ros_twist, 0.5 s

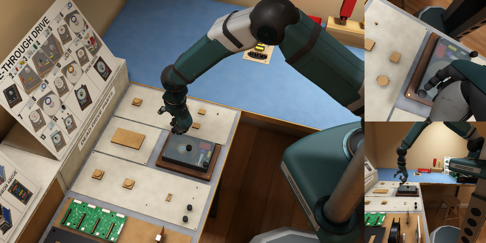R 460 386 88, 49 35 -80, -65 -46 -60, 49, tips 15 3 124, 15 90 125, 6 44 74. Base. Camera -340 606 1145, 59 -19 -79, -31 -95 0

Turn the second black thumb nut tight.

twist: {linear: {x: 0.018, y: -0.022, z: 0.000}, angular: {x: -0.01, y: 0.01, z: -1.45}}
gripper: {position: 0.048}
thumb: {thumb_x: 0.000, thumb_y: 0.000, thumb_z: 0.000}
index: {index_x: 0.000, index_y: 0.000, index_z: 0.000}
middle: {middle_x: 0.000, middle_y: 0.000, middle_z: 0.000}
cmd_vel: {linear: {x: 0.000, y: 0.000}, angular: {z: 0.000}}
